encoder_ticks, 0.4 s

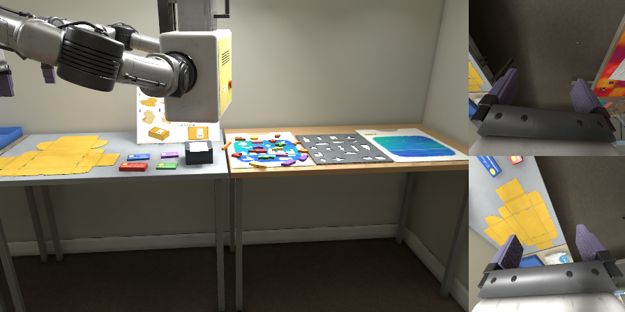R joints 102 15 -86 86 101 -98 73, 527 -1 403, 0 0 -100, 0 100 0, 94. L joints 6 103 12 108 108 -103 21, 366 515 446, 0 0 -100, 0 100 0, 94. Torso joints 389. Base. Camera -293 1240 613, 13 -92 -36, -99 -14 -1
3207,2215,1072,3026,3198,935,2873,94,2115,3215,2186,3277,3276,876,2284,94,389,0,0,2048

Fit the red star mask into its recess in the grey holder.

3207,2215,1071,3026,3198,934,2873,94,2118,3212,2185,3279,3275,875,2286,94,389,-30,-7,1879
